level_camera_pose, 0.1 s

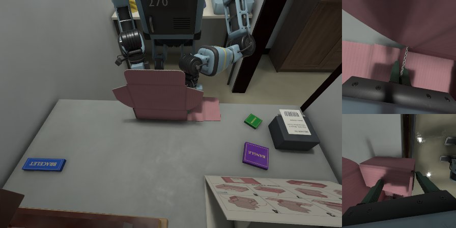R -142 531 554, 13 94 -32, -10 34 94, 88. L 49 592 462, -4 94 -35, -99 0 12, 3. Base. Camera 1390, -3 80 60, 100 4 0
R464633388513594468490534594088 L512648366496594465401500512003 B500500500

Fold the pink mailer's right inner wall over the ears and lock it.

R465635388511597479480523595085 L512651367495594466401499512000
